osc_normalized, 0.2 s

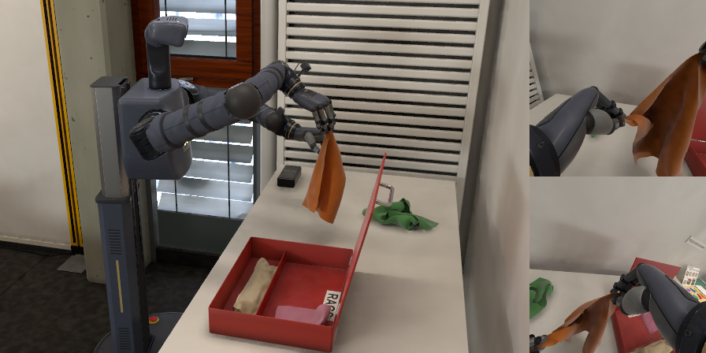R 572 -99 1185, 35 1 -94, 71 -65 26, 0, tips 15 44 123, 22 55 125, 4 53 124, -13 49 122, -27 52 110. L 576 30 1047, 39 -68 -62, -92 -24 -32, 0, tips 15 -42 125, 22 -52 126, 4 -52 126, -12 -47 122, -28 -49 110. Base. Camera 482 -1881 1747, -5 92 -38, 100 6 0

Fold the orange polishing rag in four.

[0.012, 0.004, 0.011, -0.007, 0.018, -0.136, 1.00, 0.000, 0.000, 0.000, 0.000, 0.000, 0.000, 0.000, 0.000, 0.000, 0.000, 0.000, 0.000, 0.000, 0.000, 0.000, -0.005, -0.040, -0.047, -0.072, -0.033, 0.132, 1.00, 0.000, 0.000, 0.000, 0.000, 0.000, 0.000, 0.000, 0.000, 0.000, 0.000, 0.000, 0.000, 0.000, 0.000, 0.000, 0.000, 0.000, 0.000]
